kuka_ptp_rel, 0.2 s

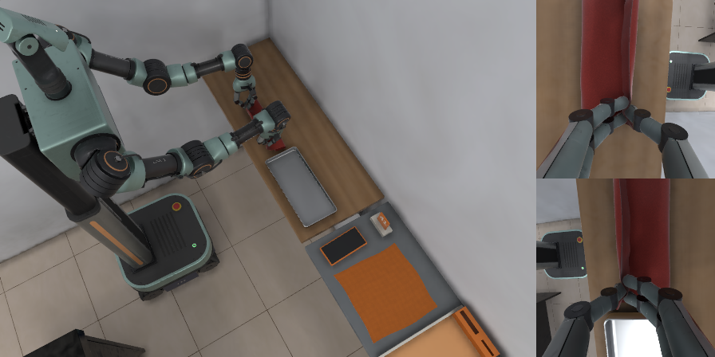R joints 40 -10 51 4 -96 8, 592 -98 52, -10 19 -98, 99 0 -10, 0, tips 0 -7 146, 12 5 147, -12 4 147. L joints 41 -11 50 3 -95 8, 593 94 52, -10 -19 -98, -99 0 10, 0, tips 0 7 146, 12 -4 147, -12 -5 147. Torso joints 826. Base. Camera 247 -857 1493, 17 39 -91, 89 -46 -3

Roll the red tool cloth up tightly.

R: PTP_REL {A1 -2.06, A2 -0.07, A3 0.34, A4 -0.35, A5 2.39, A6 -0.50}
R: GRIP(0.5)
L: PTP_REL {A1 -1.86, A2 0.12, A3 0.05, A4 -0.12, A5 2.33, A6 -0.55}
L: GRIP(0.2)
